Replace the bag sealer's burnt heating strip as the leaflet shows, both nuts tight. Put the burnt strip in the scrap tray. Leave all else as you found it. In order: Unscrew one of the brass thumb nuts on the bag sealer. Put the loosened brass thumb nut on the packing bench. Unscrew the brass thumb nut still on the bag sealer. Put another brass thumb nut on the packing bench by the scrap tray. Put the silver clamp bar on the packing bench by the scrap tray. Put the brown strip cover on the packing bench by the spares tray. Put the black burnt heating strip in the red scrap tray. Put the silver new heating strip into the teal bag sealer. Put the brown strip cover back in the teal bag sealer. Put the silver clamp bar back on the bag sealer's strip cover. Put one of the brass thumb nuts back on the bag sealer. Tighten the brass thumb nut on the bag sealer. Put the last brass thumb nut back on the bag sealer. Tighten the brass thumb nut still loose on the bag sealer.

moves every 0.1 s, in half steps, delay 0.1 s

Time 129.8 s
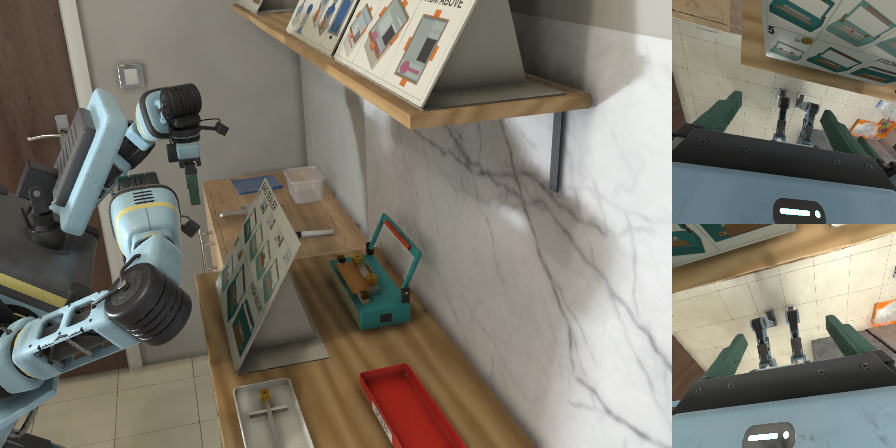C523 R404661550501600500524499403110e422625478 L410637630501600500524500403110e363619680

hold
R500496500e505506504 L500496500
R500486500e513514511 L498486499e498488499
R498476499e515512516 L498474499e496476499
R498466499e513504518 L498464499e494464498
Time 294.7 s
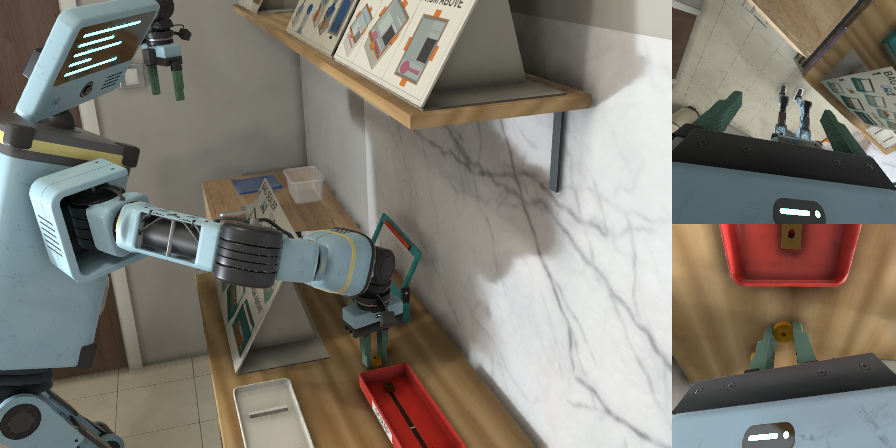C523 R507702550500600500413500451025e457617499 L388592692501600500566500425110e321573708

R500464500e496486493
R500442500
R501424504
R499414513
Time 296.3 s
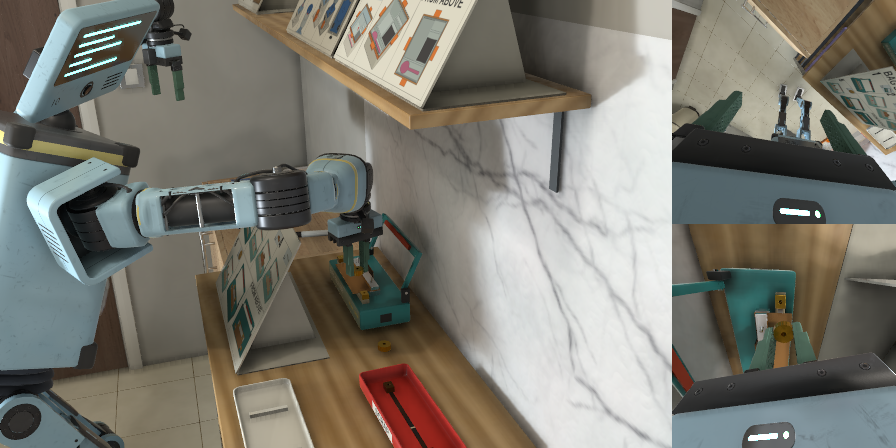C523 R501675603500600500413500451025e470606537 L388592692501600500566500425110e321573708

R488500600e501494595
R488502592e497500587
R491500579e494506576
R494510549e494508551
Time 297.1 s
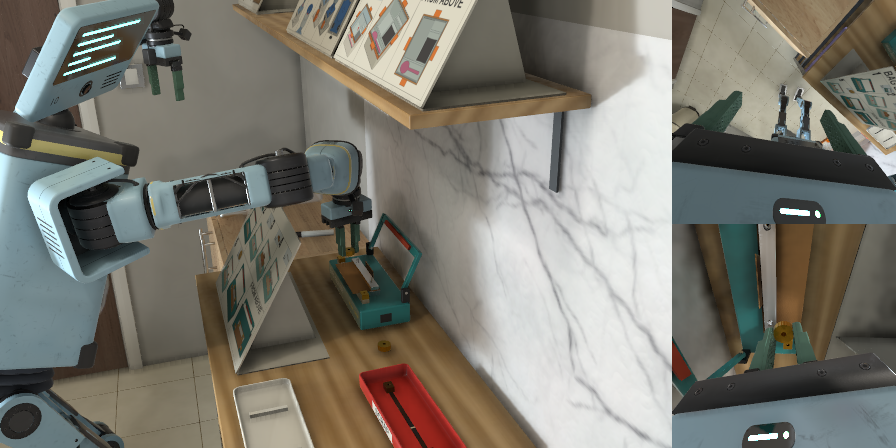C523 R498677629500600500413500451025e469607560 L388592692500600500566500425110e321573708

hold
hold
R502500501
R507500502
R511502501
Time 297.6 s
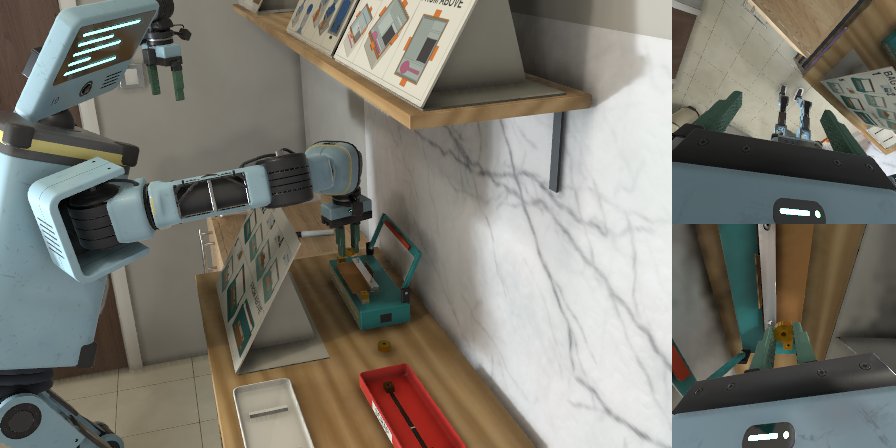C523 R498677630500600500413500451025e469608560 L388592692501600500566500425110e321573708

R511502503
R511502503
R511502503
R509504504
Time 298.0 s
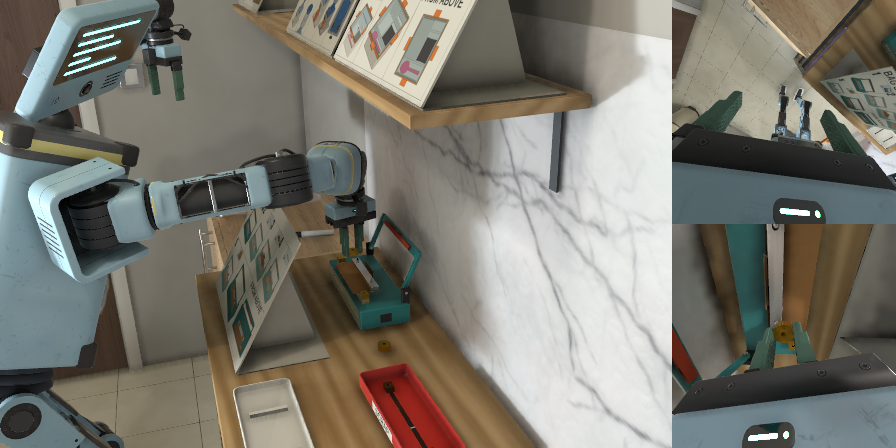C523 R501678630500600500413500451025e468609562 L388592692501600500566500425110e321573708

R509504504
R511506501
R509506502
R502510501
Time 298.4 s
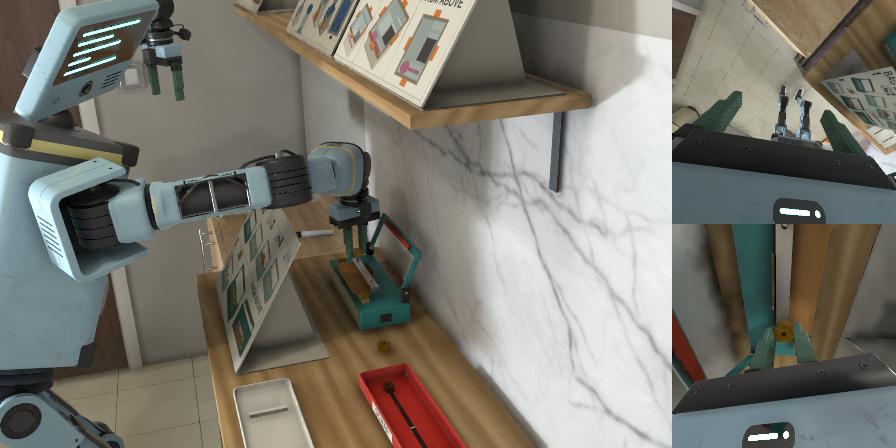C523 R503679631500600500413500451025e468610564 L388592692501600500566500425110e321573708

R500510500
R500512500
R500510500
R500510500
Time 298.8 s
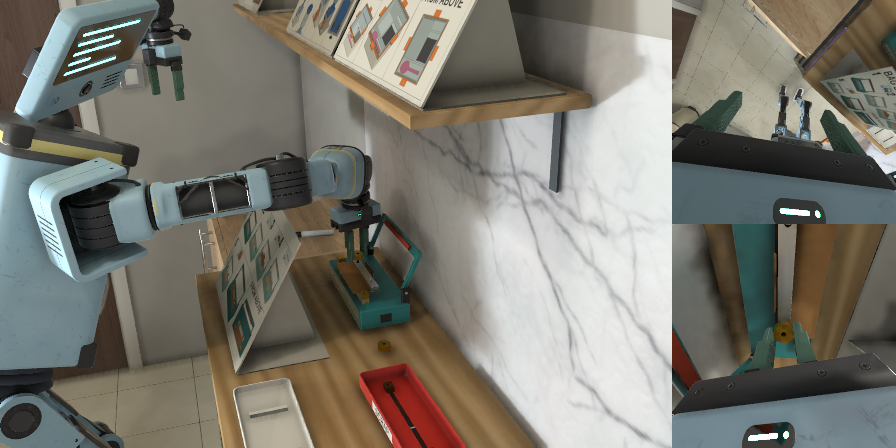C523 R503681631500600500413500451025e468611564 L388592692501600500566500425110e321573708

R500510500
hold
R500500500
hold
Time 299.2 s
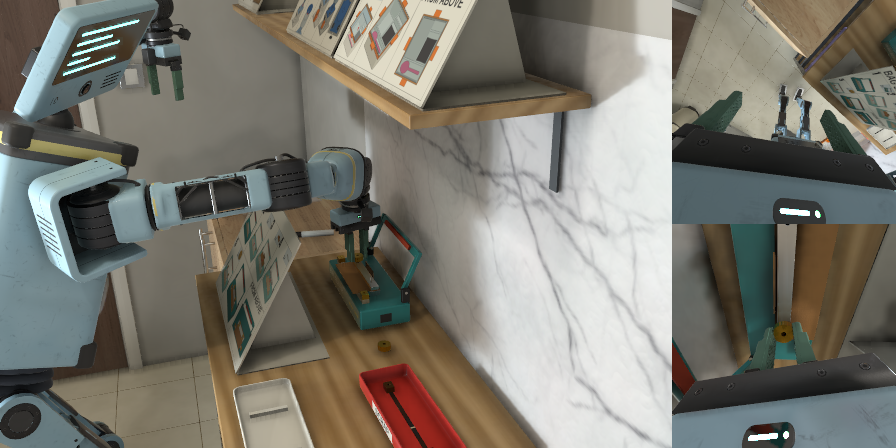C523 R503682631500600500413500451024e468611564 L388592692501600500566500425110e321573708

hold
hold
hold
hold
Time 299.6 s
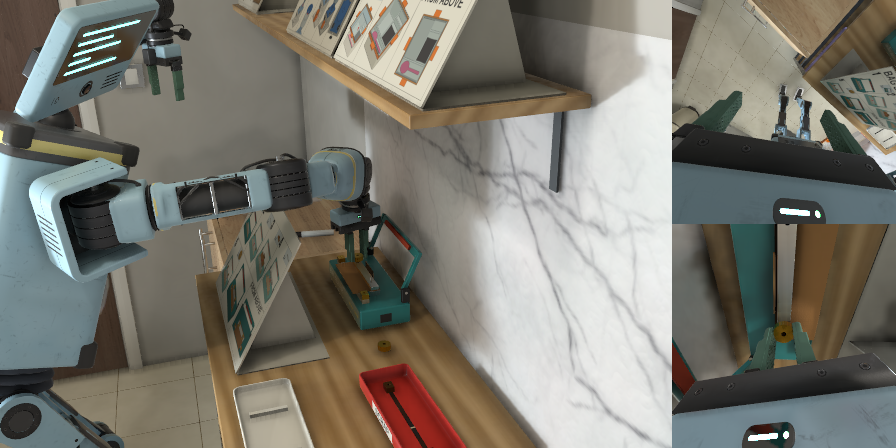C523 R503682631500600500413500451024e468611564 L388592692501600500566500425110e321573708

R500502500500516500500
R502502500500538500500
R502502500498572500500
R502502500498600500500
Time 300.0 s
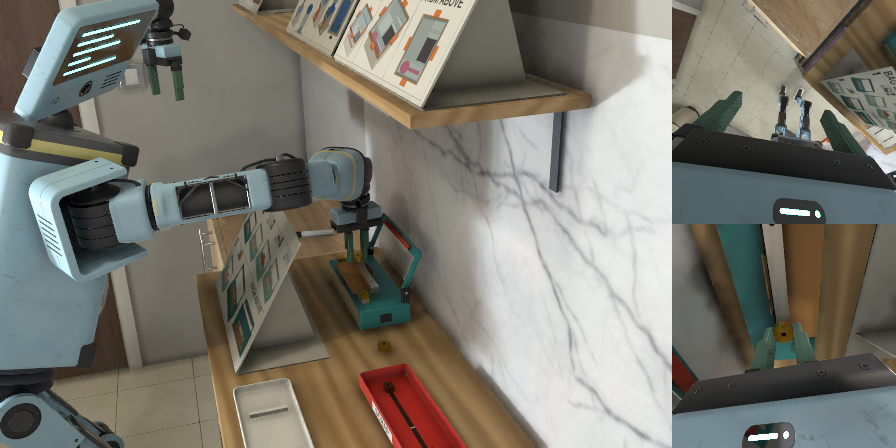C523 R503682631500600500401500489024e468611564 L388592692501600500566500425110e321573708

R502502500498612500500
R502502500498616500500
R502502500498616500500e498492507
R502502500498616500500
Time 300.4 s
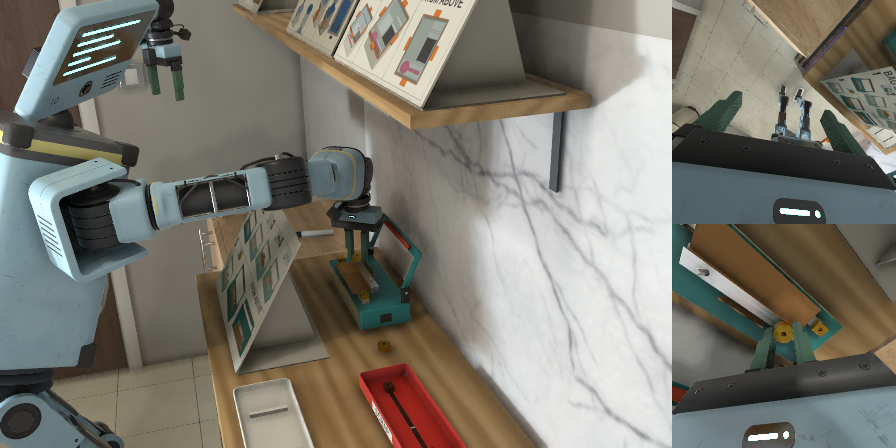C523 R503682631500600500427500568024e468610565 L388592692501600500566500425110e321573708

R501502498498616500500
R501502498498616500500
R500502498498616500500
R500502498498614500500e498488507
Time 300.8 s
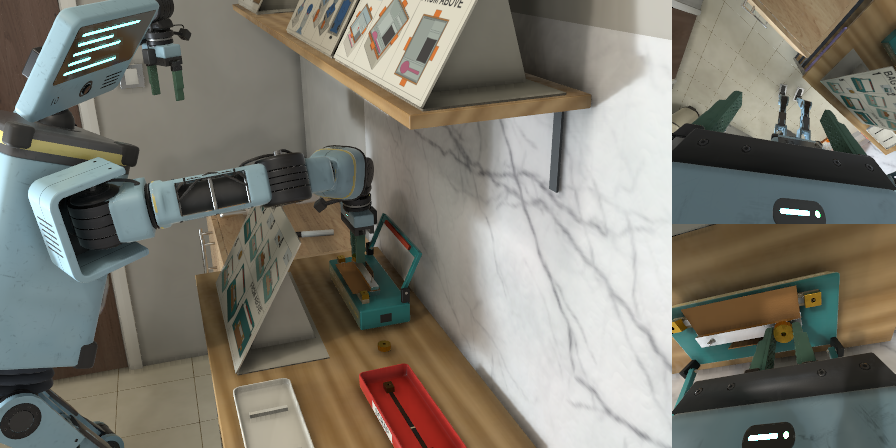C523 R503682631500600500494500600024e467609565 L388592692501600500566500425110e321573708

R500502498499614502500
R500502498499616502500
R500502498499616502500
R500502500497616503500
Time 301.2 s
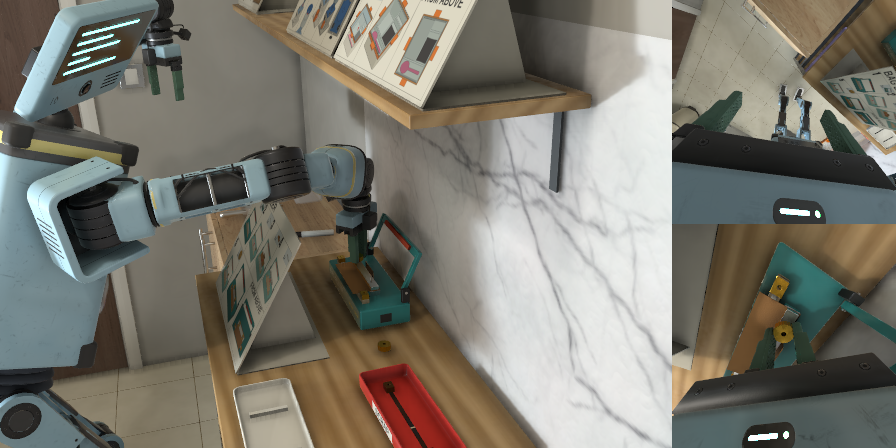C523 R503682630500600501572500569024e467606565 L388592692501600500566500425110e321573708

R498502500497616503500
R498502500498610500500
R500502500498584500500e498490507
R500502500498554500500
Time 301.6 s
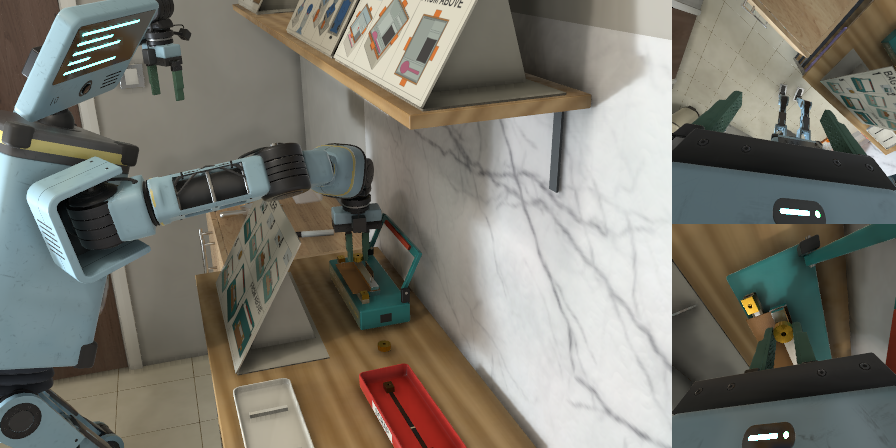C523 R503682630500600501600500495024e467605566 L388592692501600500566500425110e321573708

R500502500498526500500
hold
hold
R500500500500500500500
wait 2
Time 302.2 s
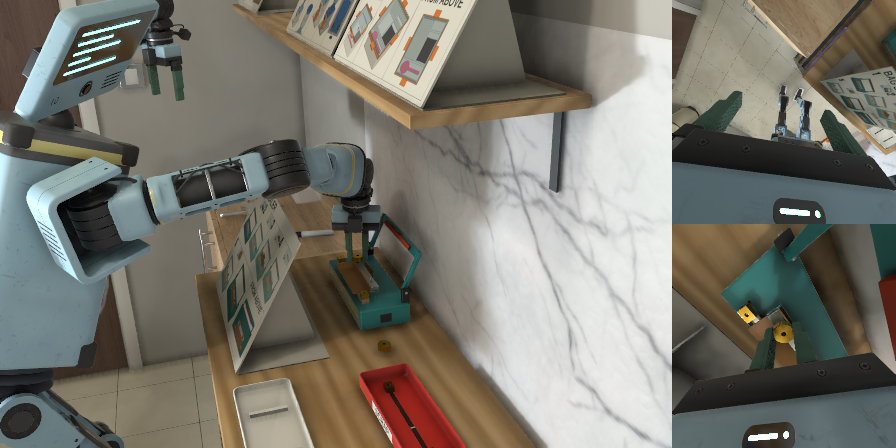C523 R503682630500600500599500487024e467604566 L388592692501600500566500425110e321573708

hold
R500500500500500500510
R500500500500500500507
R500500500500498500500
R500496502500482500500
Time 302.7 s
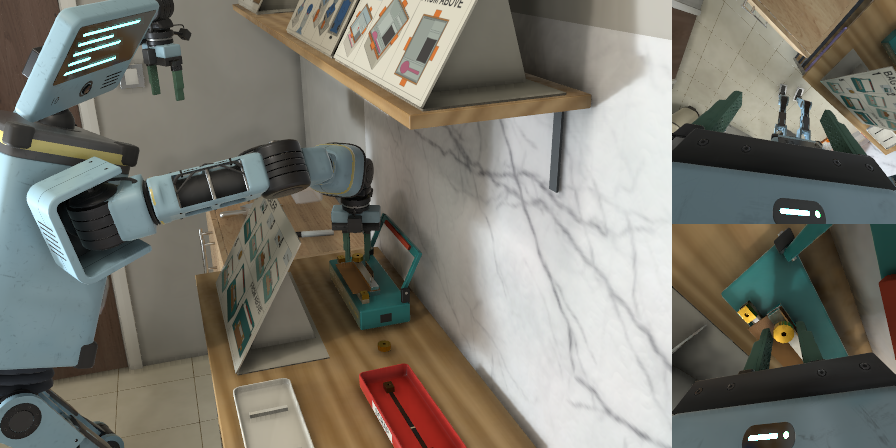C523 R503682630500600500599500488031e467604566 L388592692501600500566500425110e321573708

R500490502500462500500
R500490502500430500500
R500496500500400500500
R500500500502386500500
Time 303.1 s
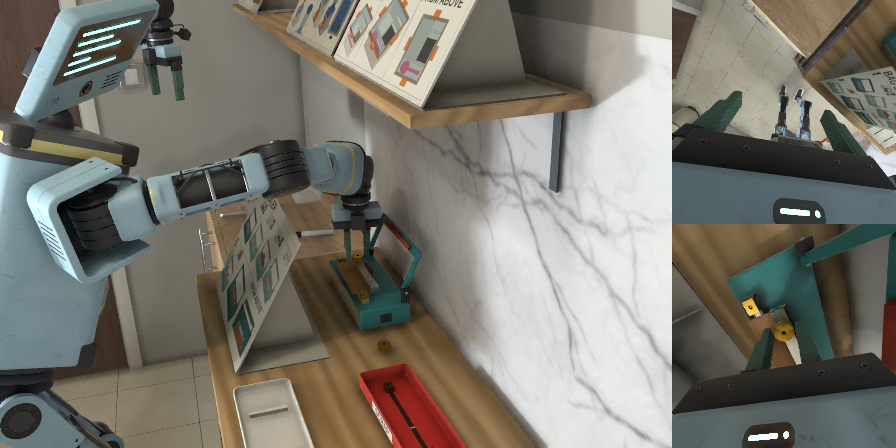C523 R503680631499600500596501527031e467605566 L388592692501600500566500425110e321573708

R502500500502384500500
R500500500500382500500
R500500500500382500500
R500500500502382500500e501502498
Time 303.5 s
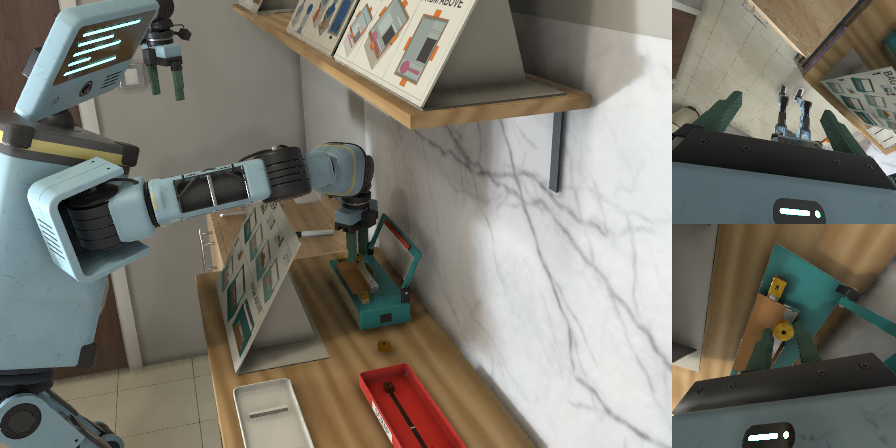C523 R503680630499600500541501591031e467607565 L388592692501600500566500425110e321573708

R500502500502382500500
R500500502502382500500
R500500500502382500500
R500500500502382500500
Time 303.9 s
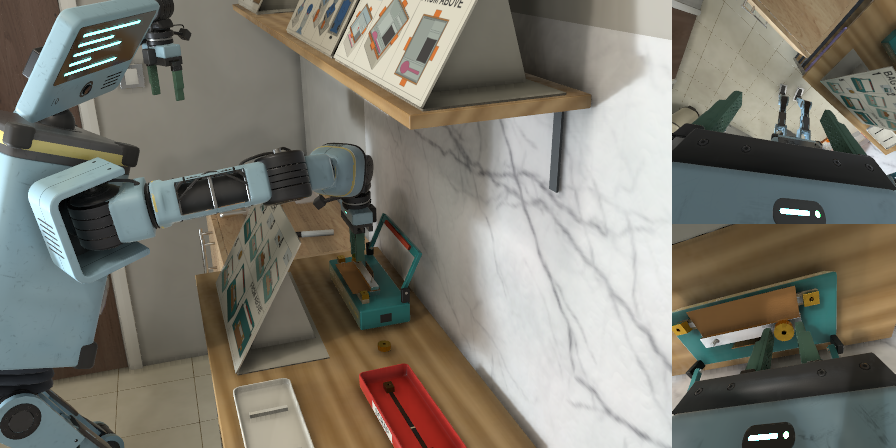C523 R503680631500600500455500589031e468609564 L388592692501600500566500425110e321573708

R500500500502382500500
R500500500500382500500
R500500500500382500500e499500502
R500500502502382500500
